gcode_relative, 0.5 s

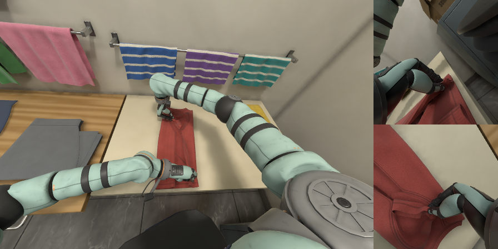R 595 -192 772, -24 -63 -74, 26 69 -67, 0, tips 12 33 105, 18 41 105, 3 39 105. L 285 -157 769, -16 -42 -89, 32 83 -45, 0, tips 14 -30 106, 19 -42 105, 7 -41 107. Base. Head -26 39. Camera 193 -38 1266, 53 -34 -78, -42 -90 10

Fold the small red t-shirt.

T1 G91 G1 X0.0 Y0.0 Z0.0 A0.0 B0.0 C0.0 S66.0
T1 M100 (thumb) -4.7 -67.5 17.8
T1 M100 (index) 4.1 57.6 13.9
T1 M100 (middle) -1.7 51.1 6.0
T2 G91 G1 X0.5 Y-0.1 Z-0.6 A0.0 B0.0 C0.0 S29.4
T2 M100 (thumb) -2.0 32.6 6.9
T2 M100 (index) 1.6 -32.8 5.6
T2 M100 (middle) -1.0 -28.9 2.6
